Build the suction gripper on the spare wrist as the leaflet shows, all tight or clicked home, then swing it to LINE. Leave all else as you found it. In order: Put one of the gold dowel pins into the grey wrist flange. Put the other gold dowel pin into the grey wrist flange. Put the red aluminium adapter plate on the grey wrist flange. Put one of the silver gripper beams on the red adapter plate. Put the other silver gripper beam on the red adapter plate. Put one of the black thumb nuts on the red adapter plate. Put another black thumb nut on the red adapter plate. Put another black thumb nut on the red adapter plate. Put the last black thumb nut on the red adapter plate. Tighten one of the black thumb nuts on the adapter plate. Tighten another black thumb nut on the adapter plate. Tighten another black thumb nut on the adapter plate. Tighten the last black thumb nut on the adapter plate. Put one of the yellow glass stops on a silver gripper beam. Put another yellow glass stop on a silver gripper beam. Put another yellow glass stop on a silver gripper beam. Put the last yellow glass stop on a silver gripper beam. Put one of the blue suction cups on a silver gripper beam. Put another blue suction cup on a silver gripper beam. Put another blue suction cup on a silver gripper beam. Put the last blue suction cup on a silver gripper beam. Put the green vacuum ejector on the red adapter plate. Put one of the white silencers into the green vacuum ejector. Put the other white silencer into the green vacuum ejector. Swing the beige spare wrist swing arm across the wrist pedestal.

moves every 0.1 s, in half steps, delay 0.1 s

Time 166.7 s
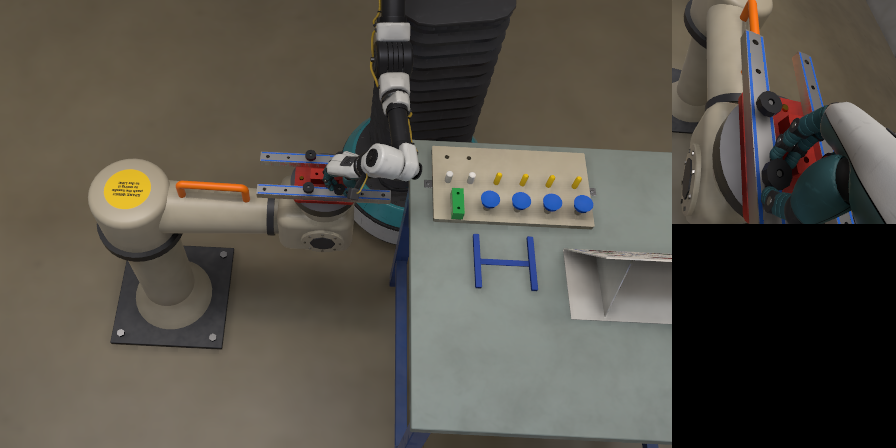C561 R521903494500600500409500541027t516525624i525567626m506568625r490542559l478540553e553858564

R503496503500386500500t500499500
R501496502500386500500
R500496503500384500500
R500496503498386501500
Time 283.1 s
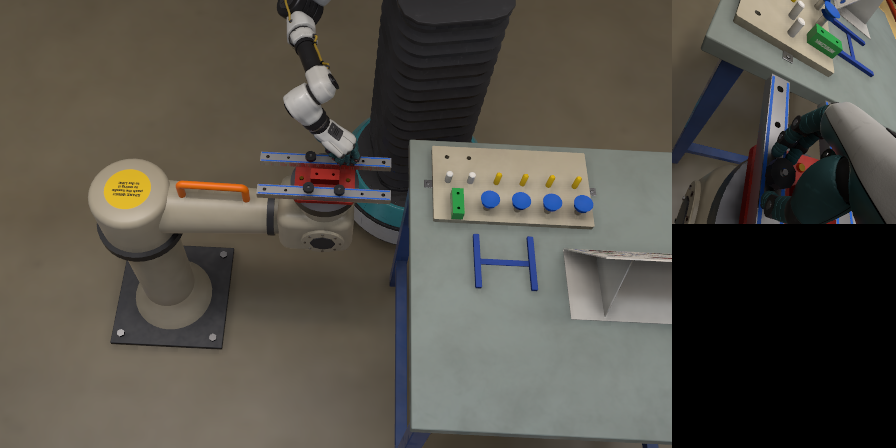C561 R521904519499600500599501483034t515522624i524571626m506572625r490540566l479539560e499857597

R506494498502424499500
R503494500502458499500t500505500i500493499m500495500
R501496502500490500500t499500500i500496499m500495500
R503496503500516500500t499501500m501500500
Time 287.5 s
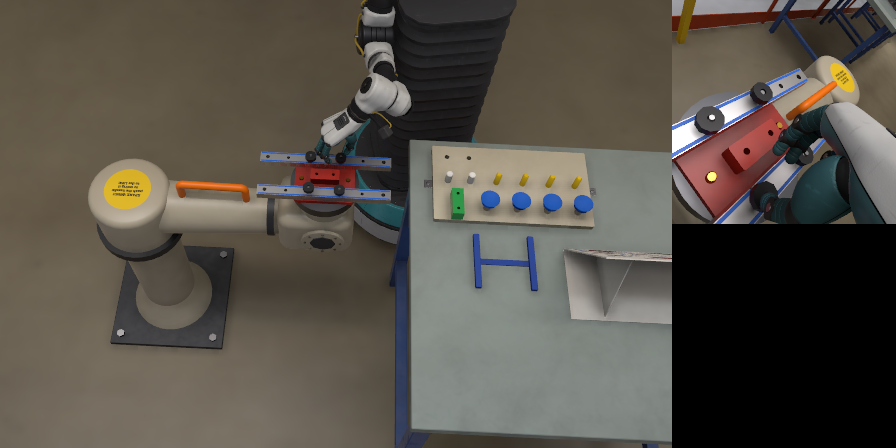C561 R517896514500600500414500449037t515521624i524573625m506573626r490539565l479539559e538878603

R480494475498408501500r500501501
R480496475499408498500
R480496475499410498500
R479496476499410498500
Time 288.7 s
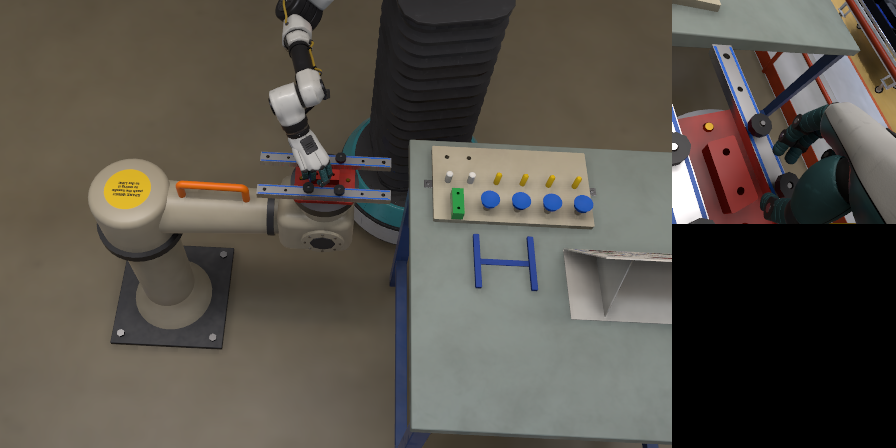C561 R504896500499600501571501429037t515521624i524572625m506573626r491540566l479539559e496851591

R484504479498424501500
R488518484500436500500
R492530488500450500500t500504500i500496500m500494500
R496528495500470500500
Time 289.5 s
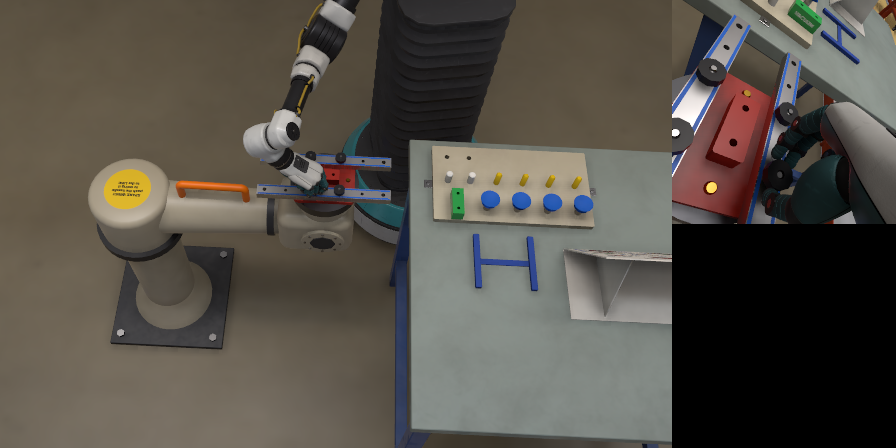C561 R500903495500600500598499479026t515525624i524567625m506566625r491540566l479539559e509845567

Rt501518495i499492498m499490497r500500497l500500497
Rt501513497i499495499m500493498
R503496503498504501500i500495499m500492498r500500497
R503496503498508501500r500500497l501501498
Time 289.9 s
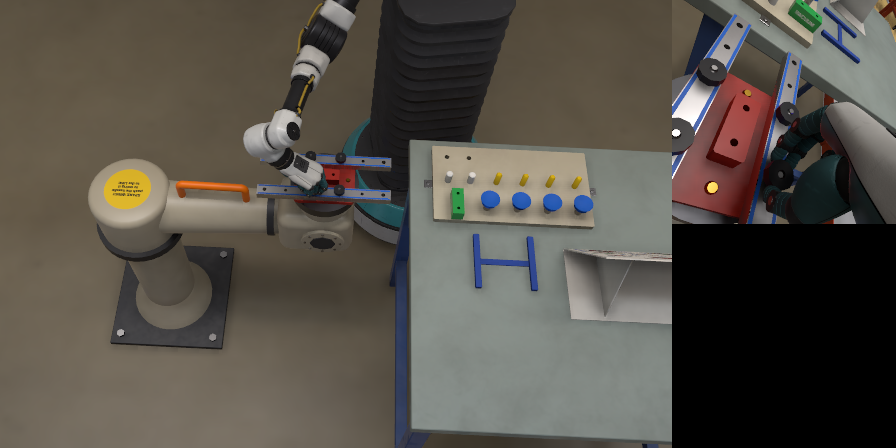C561 R500903495500600500598500479023t516527624i523565625m506565625r491540563l479539557e509845568

R500498503500528500500t500510498i500497499m499493498l501501498
R500498503500554500500t500509498i499498499m499495498r500500497l500501498
R501498504500576500500t500507499i499499500r500500497l500500498
R501498504500586500500l500500498
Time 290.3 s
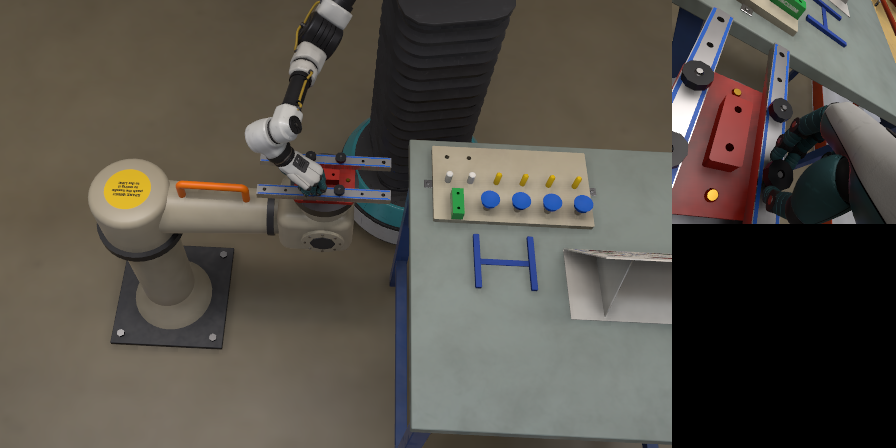C561 R500903495499600500589500455023t516527624i524565625m506565625r491540560l479540554e503851580

R501498504500592500500r500501497l500500498
R503498503500594500500t500506498l500501498
R503498503497592500500t500504499m500495499
R503498503497592500500t500503500i500498500m500496499r499502500l500501500
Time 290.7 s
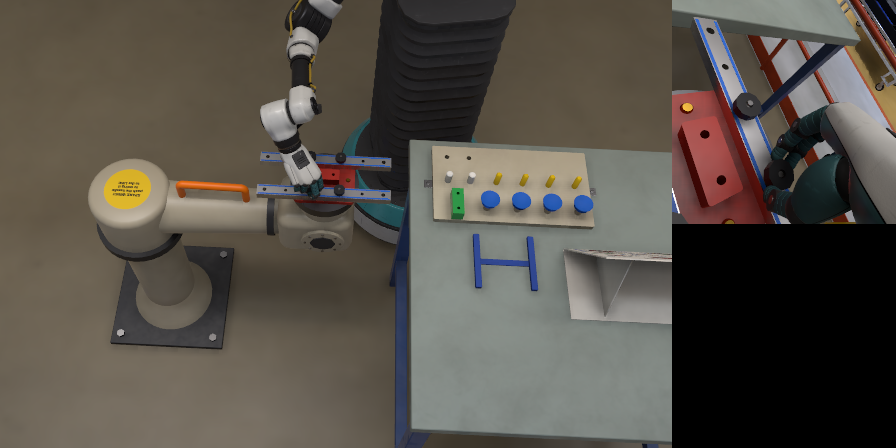C561 R500903495500600501547501412023t515528624i523566625m506566625r491541557l479541552e500857595

R503498503500596500500t501503499m500495498l500500501
R503498503500600500500m500495498
R503498503501606502500t501502499i500499499m500496498r500500501
R503498503501612502500m500495499r500499502l501499501
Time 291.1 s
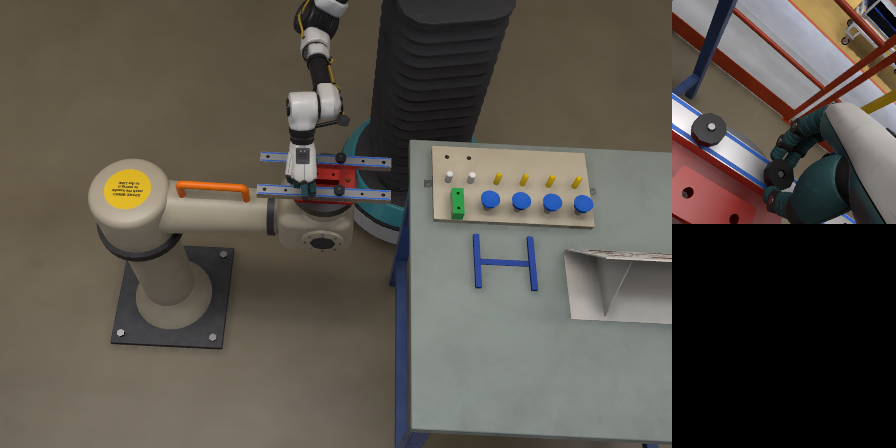C561 R501903495501600500483500401024t515527624i524566626m506567626r490543557l478541552e511866598

R503498503501616502500t500504499i499497499m500494498
R503498503500616503500t501509499i499495499m500492498r500500499
R503498503501616502500t501511498i499494499m500490497r500501498l500501499
R503498503501616502500m499491497
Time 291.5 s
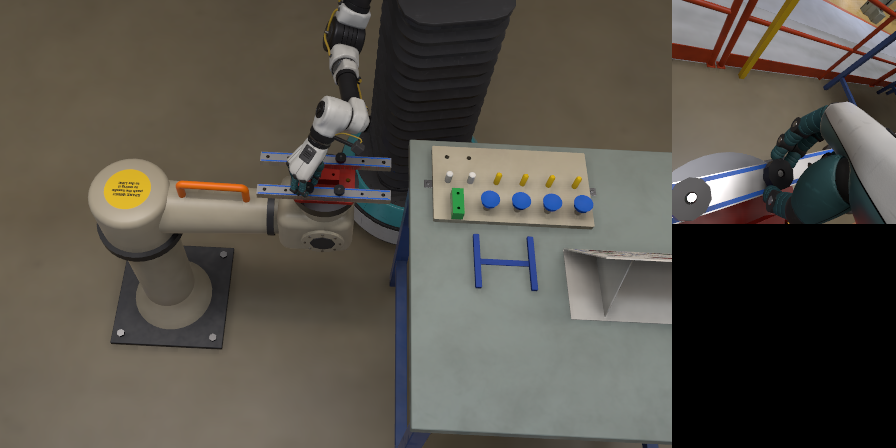C561 R501903495501600499419500442023t516528624i524566625m507566626r490542558l479540553e530870587

R503498503501614502500t500508498i499496499m499493498r500501498l500501498
R503498503503616500500t500505498i500498499m499494498
R504498505503610500500t499503499i500499499m500496498
R504498505503602500500t499502500i500499500m500496499r500500501l500500501
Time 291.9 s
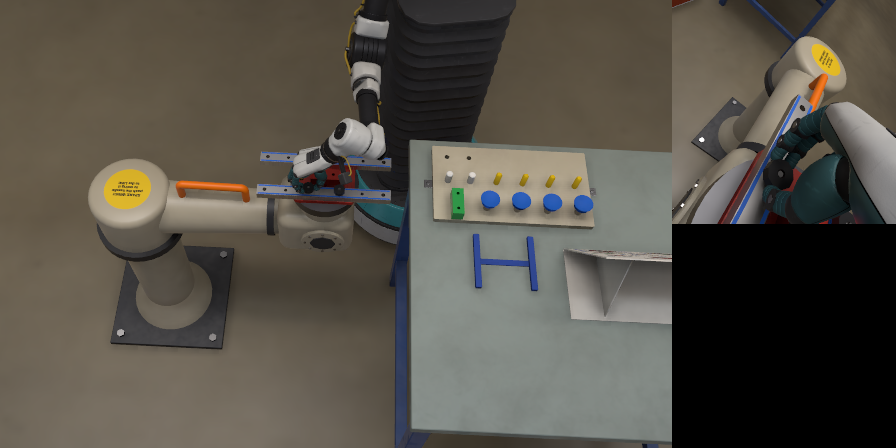C561 R500903494501600499401501516023t516527624i524566625m506566625r490543556l478542551e540860568

R504496505501582502500t499505499m500495498
R504496505501548502500t500509498i499496499m500493498
Rr500500499
R504496505502502499500t500508498l500500499
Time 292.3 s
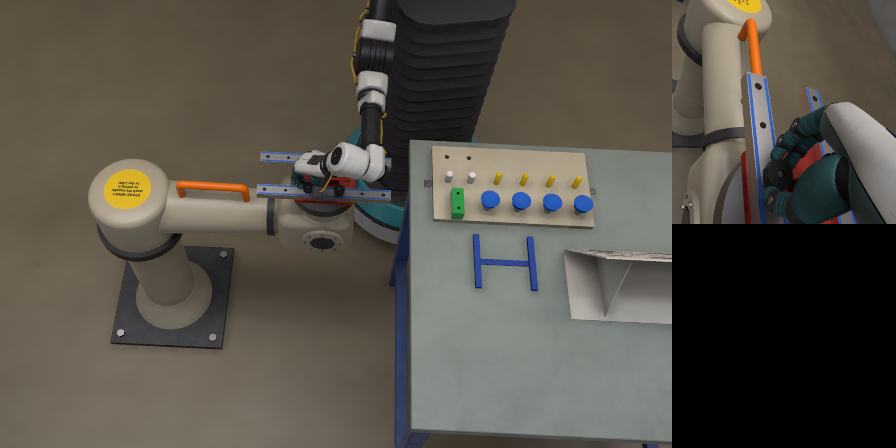C561 R500903494499600500419500559023t515527624i524565625m507566625r490543557l478542552e542851558

Rt500507498
hold
Rt499506499i500497500m499495499
R505496503500496500500t500503500i500499500m500498500
R505496503500490500500t500499500i500501500m500501500
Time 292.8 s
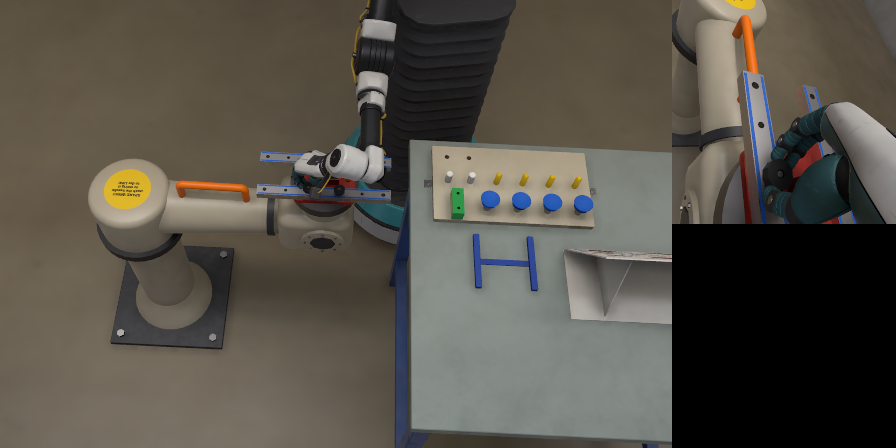C561 R500903494500600500419500559024t516527624i524565625m506566626r490542556l478542551e542850558

R504498505500462500500t500497500i500503500m500503500
R503498503500430500500t499496500i500503500m500503500
R503498503500406500500m500502500
R501496502498394501500t500499500
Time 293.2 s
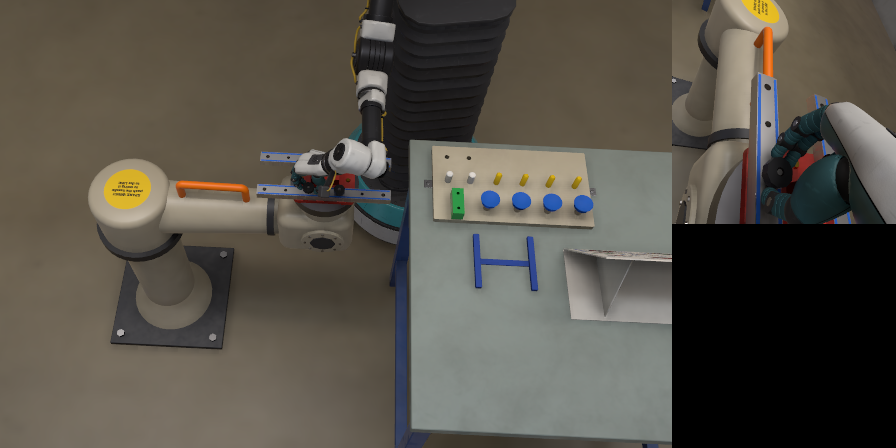C561 R501903495500600500405500531030t516524624i524569625m507569626r490542556l478542551e540861568

R500496503498390501500
R500496503500388500500
R500494503500388500500m500502500r500500503l501499503
R500496503499388498500t499499500i500501500l501499504
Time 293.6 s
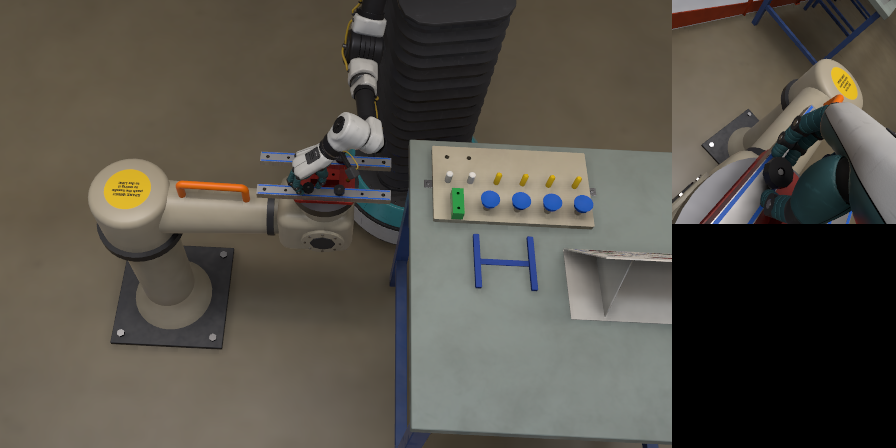C561 R501903495500600501410500457031t516524624i524569625m507569626r490542556l478542551e530870586

R503496503499388498500r500499503l500499503
R503496503499388498500r500497504l501498503
R501494502499390498500r500498504l501498503
R500494500499394498500r500498504
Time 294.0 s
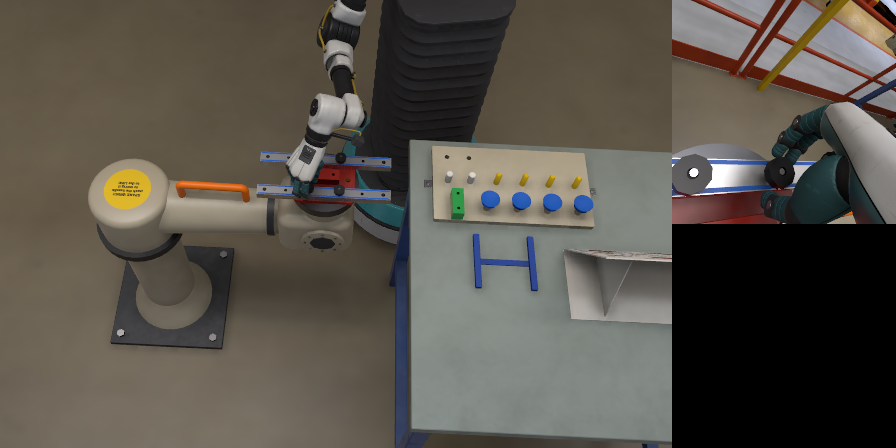C561 R501903495499600501465500406033t515523624i524570625m507571626r490540561l479539556e512867598

R500496500499398498500r500500502l500500502
R500496500499404498500r500500502
R500494500500408497500l500500501
R499494498500408497500r500500502l500500501
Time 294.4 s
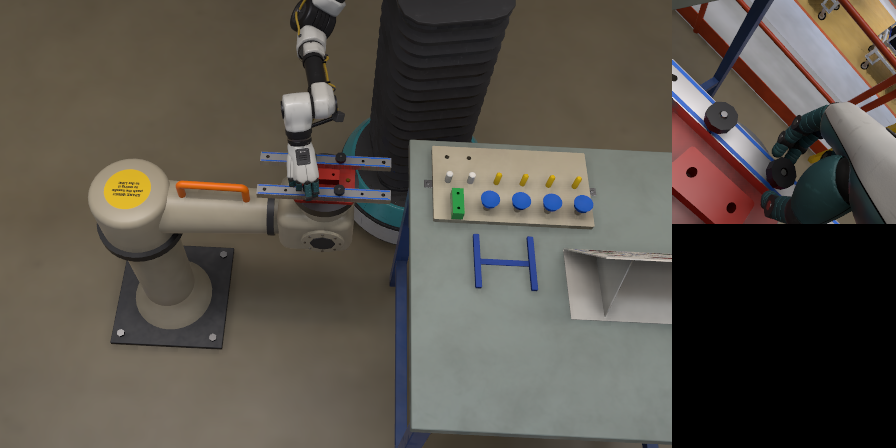C561 R501903495499600500532500405033t515523624i524570625m507571626r490540565l479539558e500858596

R499494498500406497500
R499494498500408500500
R500494500500412500500
R503496500500416500500t500504500i500495500m500494499
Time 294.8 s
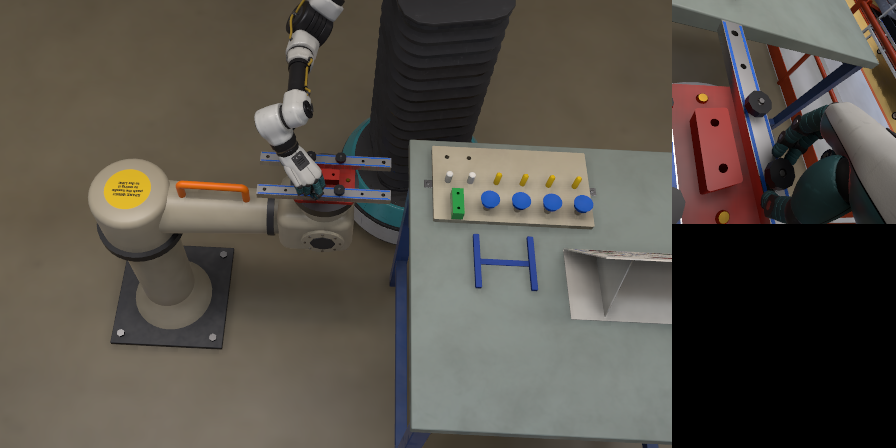C561 R500903495499600500582501443033t515523624i524570625m507571626r490540566l479539559e503851580

R504494502502436499500
R505494503502460499500t500504500
R502494506500488500500t500505499i499498499m500498499r500501499
R501494504500508500500t501512497i499495498m499495498r500500497l501501498
